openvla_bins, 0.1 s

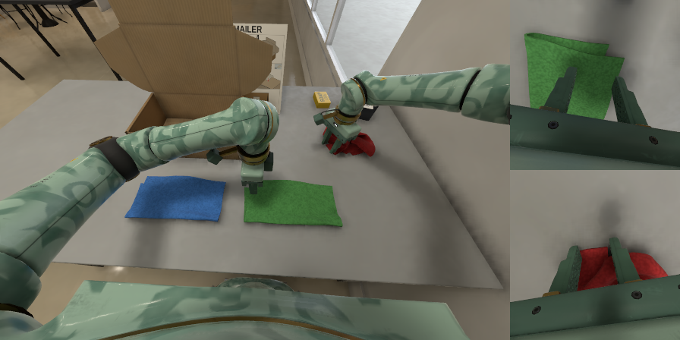R 267 -88 612, 0 55 83, -41 -76 50, 37. L -2 33 473, 1 56 83, 5 -83 56, 46. Base. Head 3 56. Camera 474, 0 -56 -83

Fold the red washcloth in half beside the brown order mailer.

128 128 128 127 128 128 85 128 128 128 128 128 128 106 128 128 128 128 128
